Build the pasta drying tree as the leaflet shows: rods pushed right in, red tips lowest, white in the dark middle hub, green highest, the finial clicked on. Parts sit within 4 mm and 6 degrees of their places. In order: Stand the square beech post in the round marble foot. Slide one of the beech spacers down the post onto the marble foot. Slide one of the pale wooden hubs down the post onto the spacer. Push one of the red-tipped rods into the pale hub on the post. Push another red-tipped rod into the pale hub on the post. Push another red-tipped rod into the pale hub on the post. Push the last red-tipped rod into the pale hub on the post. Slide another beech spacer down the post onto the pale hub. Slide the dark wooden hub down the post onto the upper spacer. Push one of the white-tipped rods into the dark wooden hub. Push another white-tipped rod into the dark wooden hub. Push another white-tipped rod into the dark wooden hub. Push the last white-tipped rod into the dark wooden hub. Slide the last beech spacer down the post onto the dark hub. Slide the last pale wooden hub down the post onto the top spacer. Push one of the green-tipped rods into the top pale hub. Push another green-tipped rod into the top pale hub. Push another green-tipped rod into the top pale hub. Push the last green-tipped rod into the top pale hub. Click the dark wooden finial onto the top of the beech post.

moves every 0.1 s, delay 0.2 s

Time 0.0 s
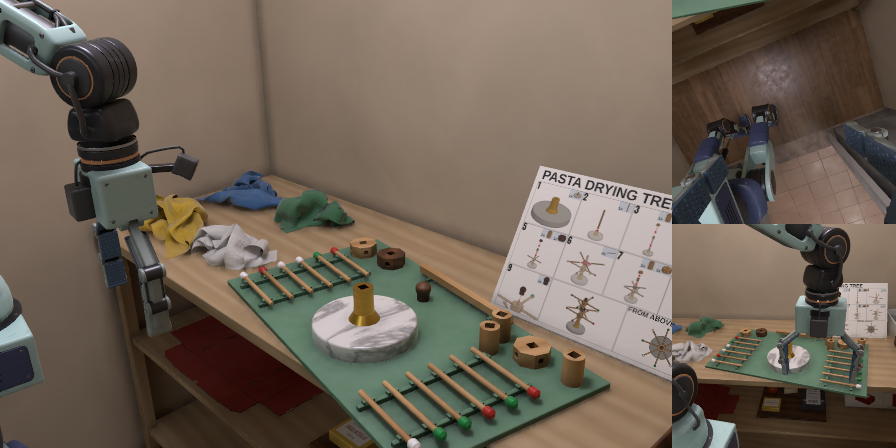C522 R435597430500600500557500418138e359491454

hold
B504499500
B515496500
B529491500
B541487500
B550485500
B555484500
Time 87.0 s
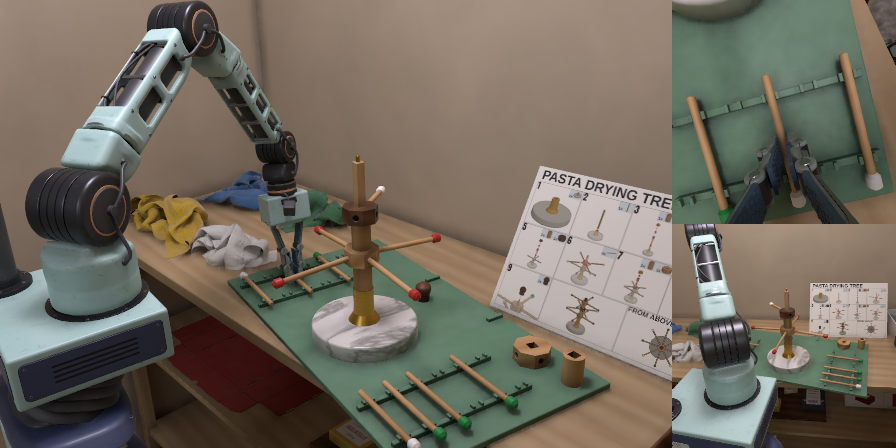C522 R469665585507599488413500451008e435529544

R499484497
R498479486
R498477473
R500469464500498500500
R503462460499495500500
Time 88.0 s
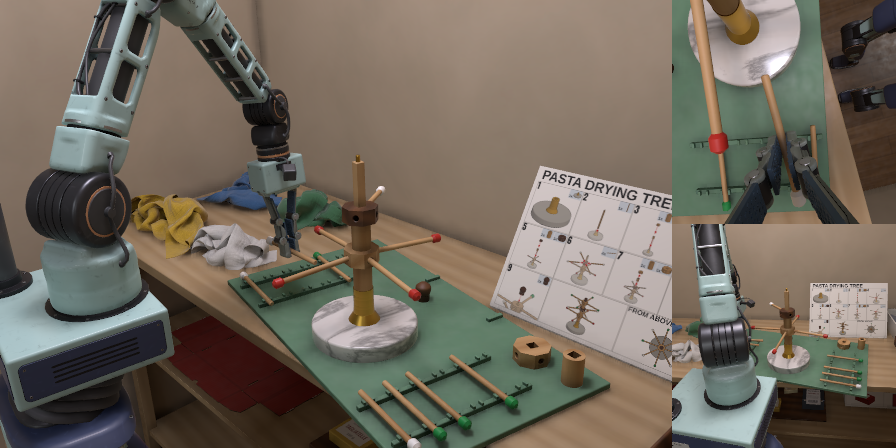C522 R470633558510599491430501429008e427502514

R504452467499475500500
R503456469498476500500
R502463474498479500500
R504479482499487500500
R505495489499495501500
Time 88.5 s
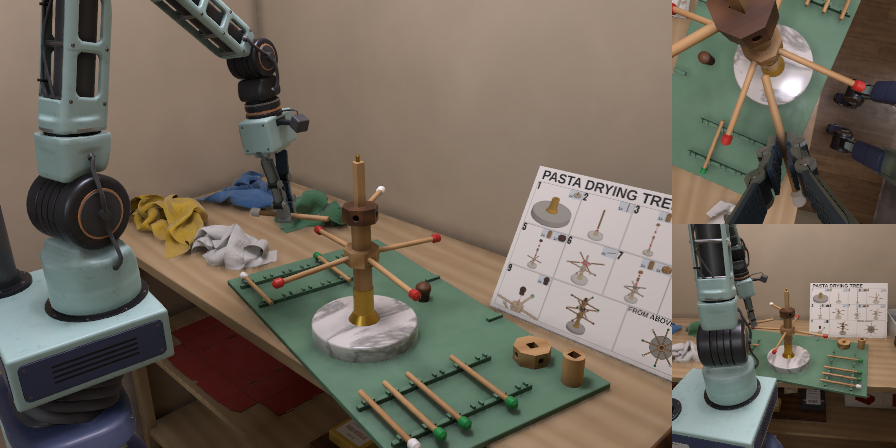C522 R471609542514599496468501405008e414492488

hold
hold
hold
R506499498
R513499497500499500500
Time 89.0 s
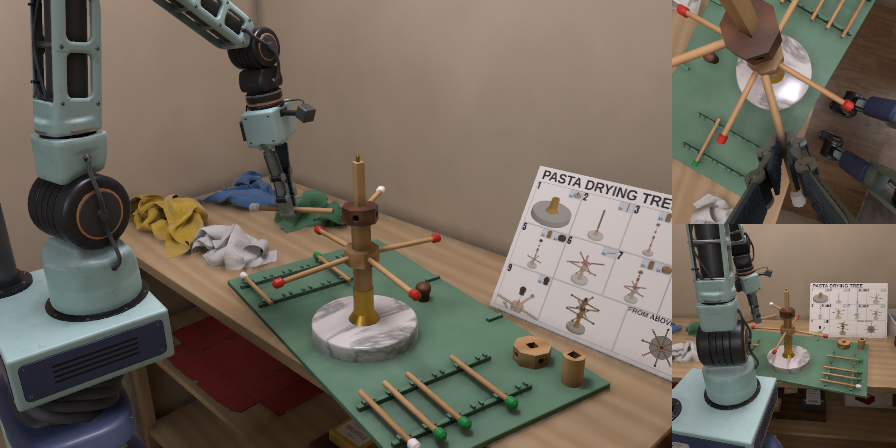C522 R473607539513599496472500404008e413492486

R514500497
R511500497
R510500497
R510500497
R511500497
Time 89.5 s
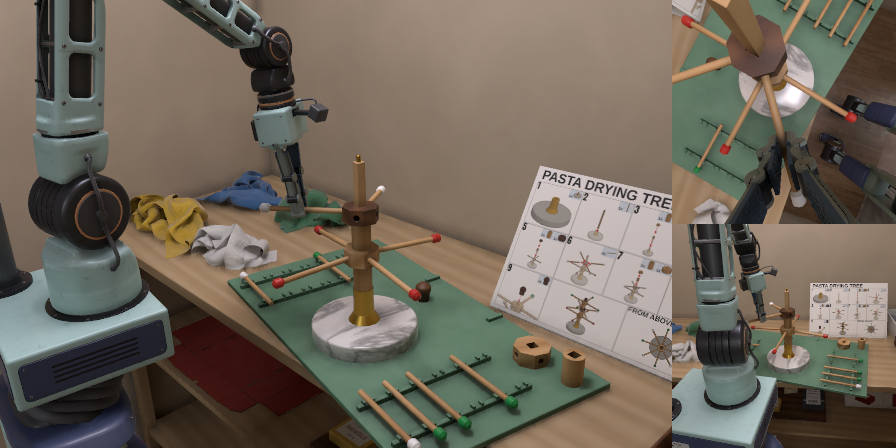C522 R479607537513599496473500404008e416492488

R510500497
R506500498
hold
hold
hold
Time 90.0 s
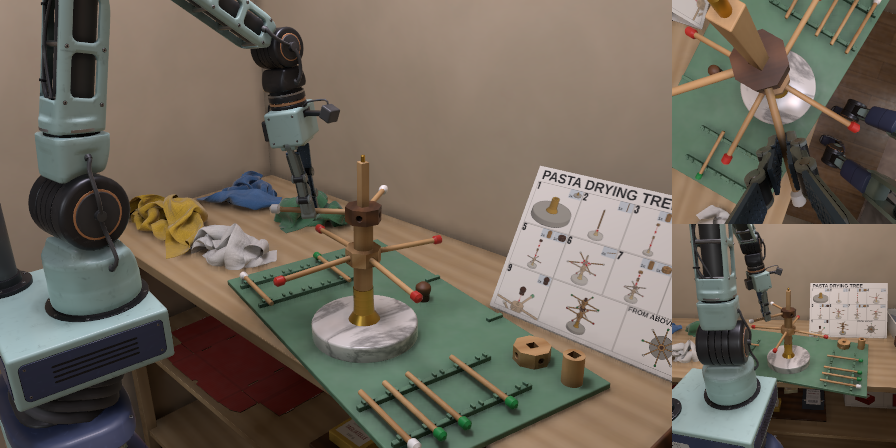C522 R483607536513599496473500404008e417492489

hold
R500500500500500500520
hold
hold
hold
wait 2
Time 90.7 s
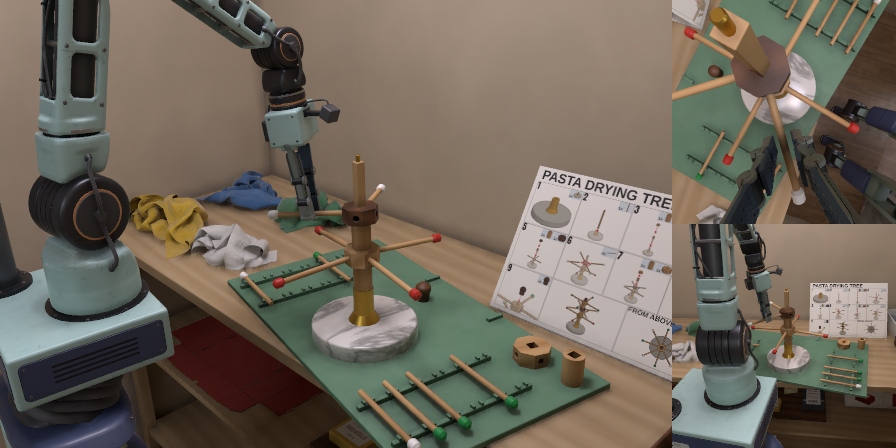C522 R483607536513599496473500404028e417492489

R500497501
R499488501
R495481503500501501500
R485482513501507501500
R475489525501513502500
R466499537501519503500
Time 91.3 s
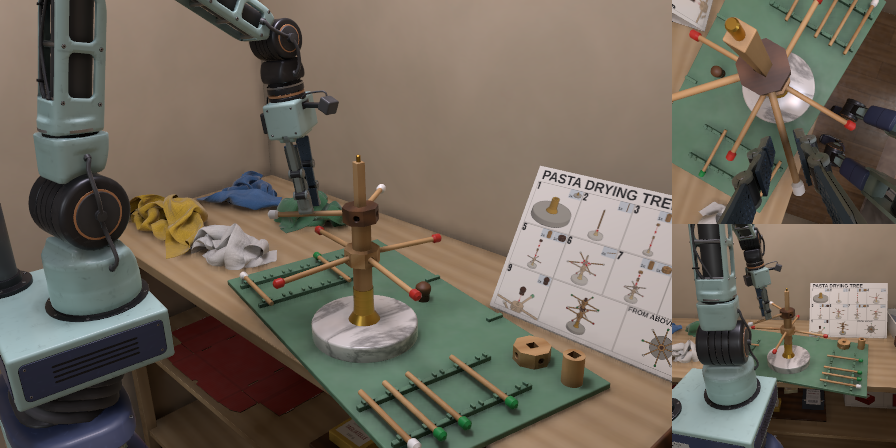C522 R481602537512599496471500404028e415492487

R461510544502522504500
R462526544502522504500
R466538540502521504500
R471549535503519503500
R476555529503517502500
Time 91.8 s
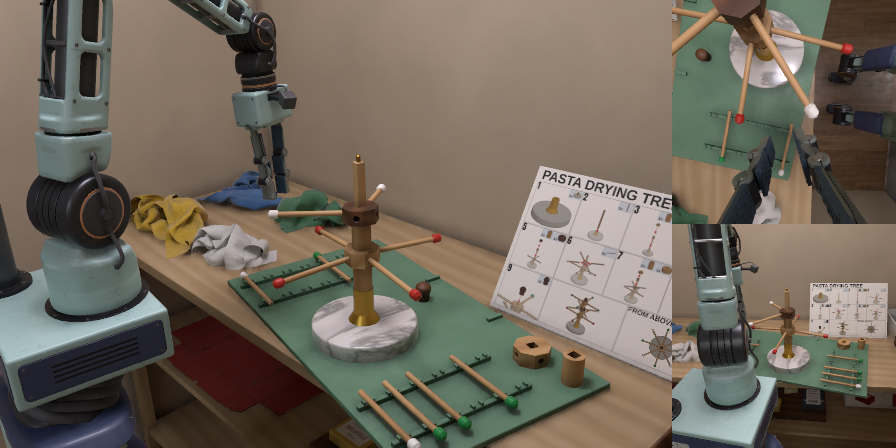C522 R462607558505600495438500421028e419495499

R481559522503515502500
R484562518503513502500
R488563514503512501500
R491559510503511500500e514525537
R495545505502508500500
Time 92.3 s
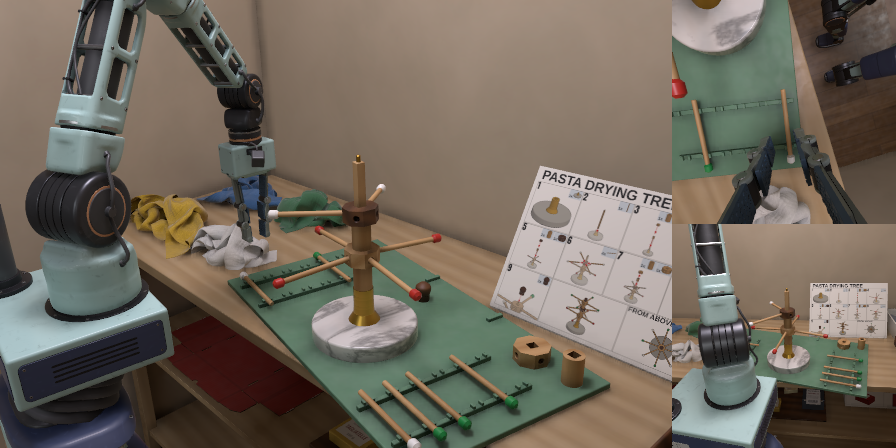C522 R451638572500600497418499442028e426506521

R499528502502505500500
R500513500
hold
R500500500500500500500
hold
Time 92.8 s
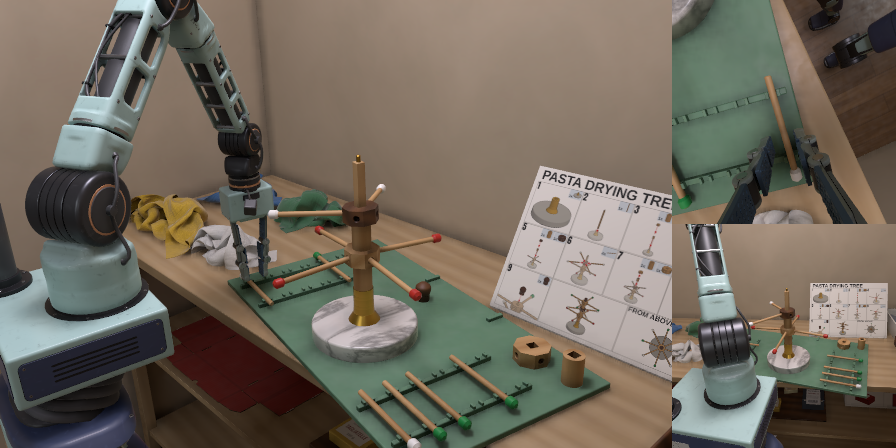C522 R449656574500600500412500452028e429512530

hold
R500512499
R501523499
R501523500
R500517500501500500472
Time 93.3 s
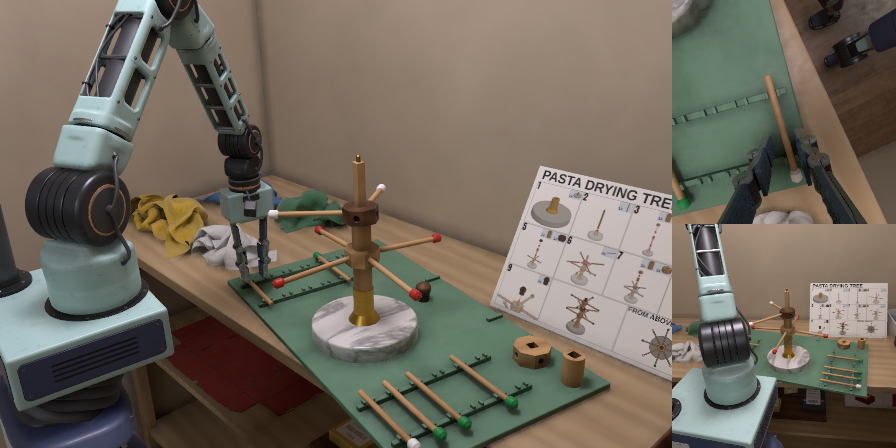C522 R449659574500600499412500452028e431515533

R499509500
R500503500500500500500
hold
hold
hold
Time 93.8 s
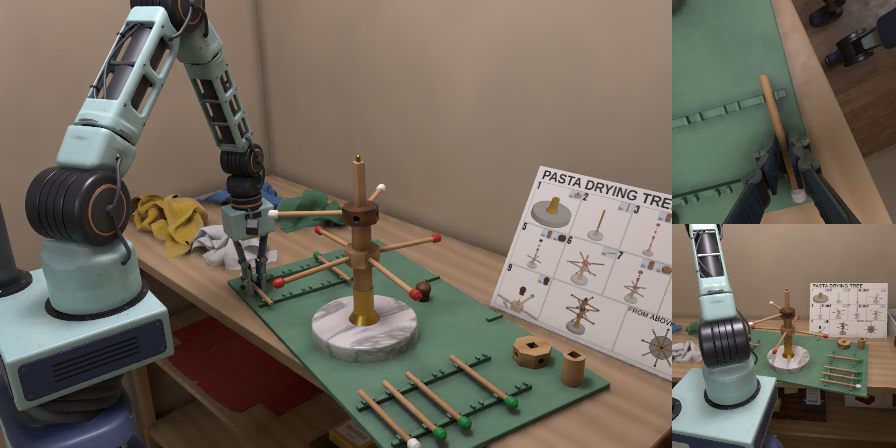C522 R449665574500600500412500452009e432518536

R500498500
R500487499
R499473496501499500500
R496460486502489501500
R493452473503479501500
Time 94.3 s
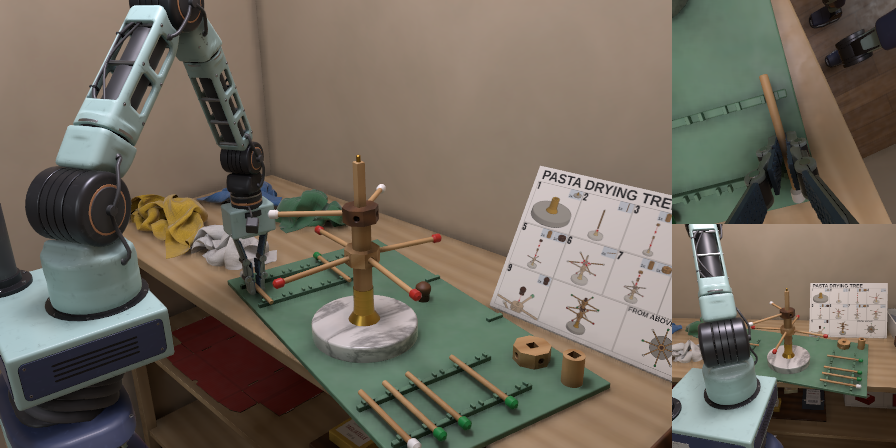C522 R449661574500600500412500452008e430514532

R495452462504473502500
R497457455505470503500
R503461450504468504500
R508465447503468504500
R514468446503467504500
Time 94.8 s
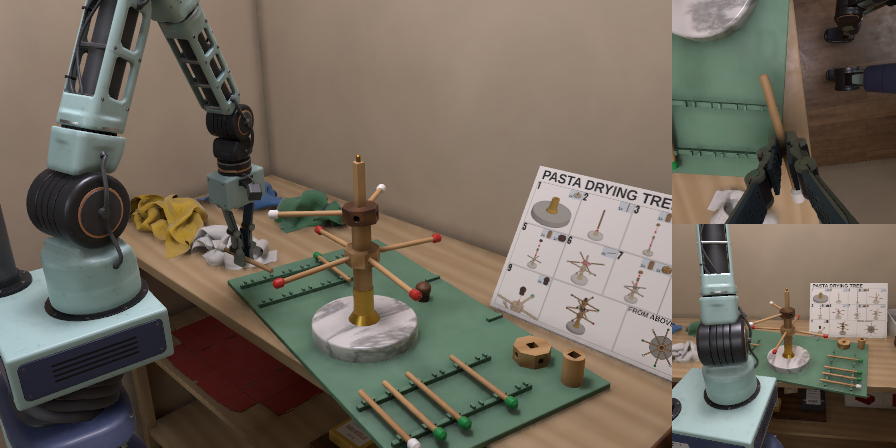C522 R446637555496600508442504419008e426496499

R519472447502466504500
R526474448500465503500
R532476450499465501500
R537478452498464499500
R542479454498463497500
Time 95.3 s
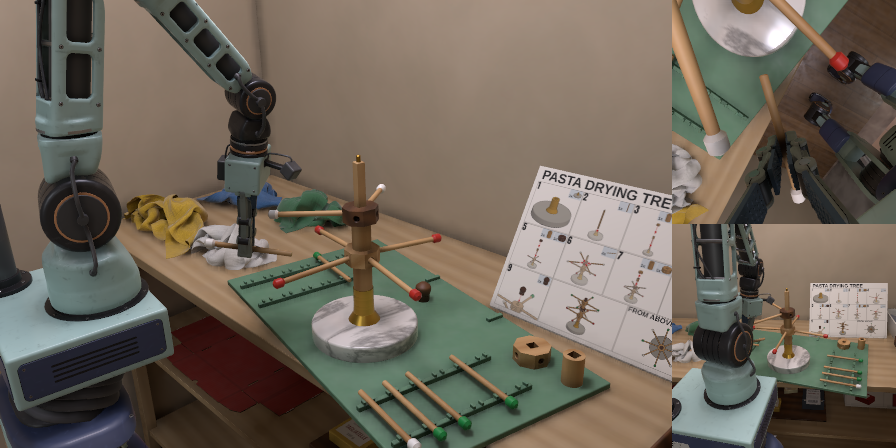C522 R456621527485599508501508400008e415491483

R545481459498463495500
R548482462499463494500
R549484468501463493500
R547486474502463493500
R540490481502464494500
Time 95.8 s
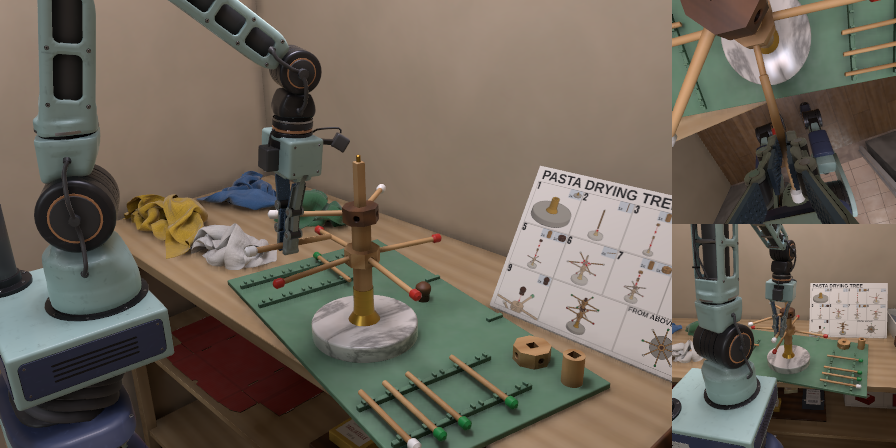C522 R480610504491600498565505424008e418491480

R531494488502468495500
R519500496501478496500
R507505501500488498500
R502504503500495499500
hold
